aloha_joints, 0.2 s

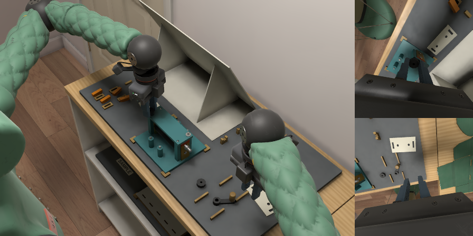R joints 115 60 -98 128 -72 93 -115, 575 -241 171, 0 0 -100, 5 -100 0, 23. L joints 90 51 -74 133 101 -101 -164, 545 155 127, 0 -2 -100, 92 39 0, 24. Torso joints 491. Camera 109 -620 1033, 39 56 -73, 82 -57 -1
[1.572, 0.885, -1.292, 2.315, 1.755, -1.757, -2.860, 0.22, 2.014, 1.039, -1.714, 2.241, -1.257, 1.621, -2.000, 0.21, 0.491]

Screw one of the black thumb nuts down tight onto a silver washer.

[1.575, 0.884, -1.293, 2.323, 1.735, -1.758, -2.857, 0.36, 2.014, 1.039, -1.714, 2.241, -1.257, 1.621, -2.000, 0.21, 0.491]
